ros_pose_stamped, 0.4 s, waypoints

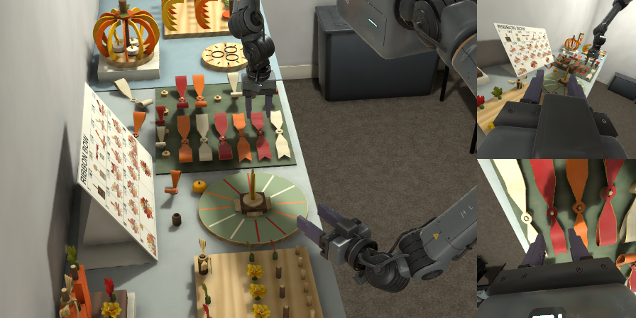R 195 -357 61, 0 0 -100, 97 -25 0, 46. L 317 284 221, 33 -95 -1, -95 -33 -1, 49. Base. Camera 838 1339 1255, -26 -76 -60, -94 34 -2
right_pose: {position: {x: 0.1948, y: -0.3568, z: 0.0606}, orientation: {x: 0.791, y: 0.612, z: 0.000, w: 0.002}}
right_gripper: {position: 0.0460}
left_pose: {position: {x: 0.3170, y: 0.2836, z: 0.2213}, orientation: {x: 0.576, y: -0.414, z: 0.576, w: 0.407}}
left_gripper: {position: 0.0490}
base: {forward: 0.0000, left: 0.0000, turn_left: 0.000}

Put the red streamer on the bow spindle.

right_pose: {position: {x: 0.1893, y: -0.3745, z: 0.0227}, orientation: {x: 0.791, y: 0.612, z: 0.000, w: 0.002}}
left_pose: {position: {x: 0.3168, y: 0.2836, z: 0.2212}, orientation: {x: 0.575, y: -0.414, z: 0.575, w: 0.408}}
base: {forward: 0.0000, left: -0.0001, turn_left: 0.000}
